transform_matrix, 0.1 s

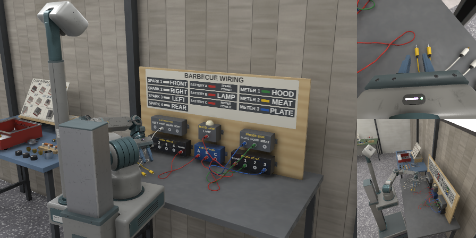R 511 140 63, -37 -56 -74, -83 55 0, 32. Camera -1039 -737 773, 88 40 -27, 41 -91 -2
matrix: -0.409 -0.833 -0.372 0.511 -0.620 0.553 -0.557 0.140 0.669 0.003 -0.743 0.063; gripper: 0.032

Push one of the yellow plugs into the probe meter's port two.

matrix: -0.407 -0.834 -0.372 0.509 -0.622 0.552 -0.556 0.137 0.669 0.005 -0.743 0.058
